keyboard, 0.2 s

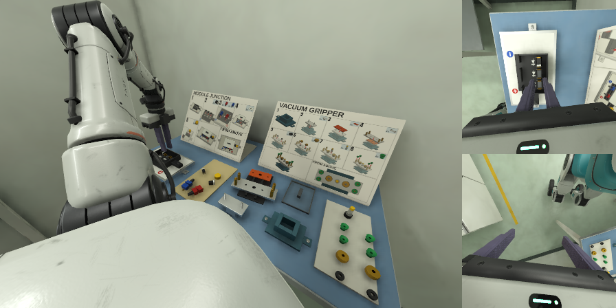R 365 185 -251, 0 100 0, -45 0 89, 128. L -294 359 607, 0 100 0, 46 0 89, 22. Base. Head 63 33. Camera 442, 0 55 84, 100 0 0

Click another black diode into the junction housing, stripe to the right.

L> d45 s33 q7
